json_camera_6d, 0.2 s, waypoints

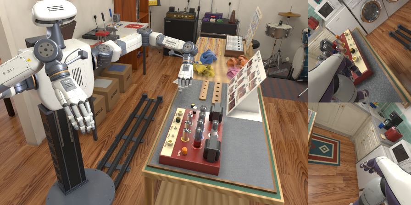R -233 52 789, -2 86 51, 70 38 -61, 96, tips 15 -12 123, 21 106 124, 4 106 125, -13 107 122, -28 104 102. L 152 -77 1386, -2 86 51, 28 -49 83, 21, tips 15 -22 125, 15 -72 125, 6 -43 74, -10 -40 66, -21 -39 60. Base. Camera 788, 2 -86 -51
{"right": {"position": [-0.233, 0.052, 0.789], "rotation": [0.714, -0.350, 0.607, 0.700, 0.377, -0.607], "gripper": 0.096, "thumb": [0.015, -0.012, 0.123], "index": [0.021, 0.106, 0.124], "middle": [0.004, 0.106, 0.125], "ring": [-0.013, 0.107, 0.122], "little": [-0.028, 0.104, 0.102]}, "left": {"position": [0.152, -0.077, 1.386], "rotation": [-0.961, -0.156, 0.229, 0.277, -0.491, 0.826], "gripper": 0.021, "thumb": [0.015, -0.022, 0.125], "index": [0.015, -0.072, 0.125], "middle": [0.006, -0.043, 0.074], "ring": [-0.010, -0.040, 0.066], "little": [-0.021, -0.039, 0.060]}, "base": [0.000, 0.000, 0.000]}

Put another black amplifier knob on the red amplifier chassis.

{"right": {"position": [-0.233, 0.052, 0.789], "rotation": [0.714, -0.349, 0.607, 0.700, 0.377, -0.606], "gripper": 0.096, "thumb": [0.015, -0.012, 0.123], "index": [0.021, 0.106, 0.124], "middle": [0.004, 0.106, 0.125], "ring": [-0.013, 0.107, 0.122], "little": [-0.028, 0.104, 0.102]}, "left": {"position": [0.161, -0.106, 1.435], "rotation": [-0.992, -0.077, 0.097, 0.123, -0.509, 0.852], "gripper": 0.020, "thumb": [0.015, -0.022, 0.125], "index": [0.015, -0.072, 0.125], "middle": [0.006, -0.043, 0.074], "ring": [-0.010, -0.041, 0.065], "little": [-0.021, -0.039, 0.060]}, "base": [0.000, 0.000, 0.000]}
